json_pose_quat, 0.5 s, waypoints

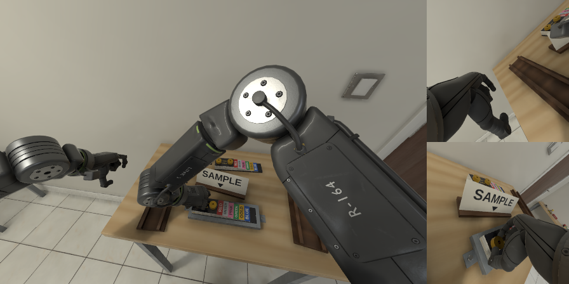R 378 46 40, 0 -1 -100, 37 -93 1, 11, tips 13 23 90, 15 55 91, 6 38 53, -9 35 47, -18 35 42. L 430 297 133, 1 0 -100, -99 17 -1, 33, tips 13 -8 91, 13 -70 93, 6 -37 62, -9 -34 56, -18 -32 49. Base. Camera 138 0 507, 77 -2 -64, -2 -100 0
{"right": {"position": [0.378, 0.046, 0.040], "rotation": [0.003, 0.982, 0.187, -0.001], "gripper": 0.011, "thumb": [0.013, 0.023, 0.090], "index": [0.015, 0.055, 0.091], "middle": [0.006, 0.038, 0.053], "ring": [-0.009, 0.035, 0.047], "little": [-0.018, 0.035, 0.042]}, "left": {"position": [0.430, 0.297, 0.133], "rotation": [0.003, -0.644, 0.765, -0.002], "gripper": 0.033, "thumb": [0.013, -0.008, 0.091], "index": [0.013, -0.070, 0.093], "middle": [0.006, -0.037, 0.062], "ring": [-0.009, -0.034, 0.056], "little": [-0.018, -0.032, 0.049]}, "base": [0.000, 0.000, 0.000]}

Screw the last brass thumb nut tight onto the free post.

{"right": {"position": [0.379, 0.046, 0.040], "rotation": [0.004, 0.888, 0.460, -0.005], "gripper": 0.014, "thumb": [0.013, 0.021, 0.090], "index": [0.014, 0.058, 0.092], "ring": [-0.009, 0.034, 0.047]}, "left": {"position": [0.430, 0.298, 0.133], "ring": [-0.009, -0.033, 0.056], "little": [-0.017, -0.032, 0.049]}}
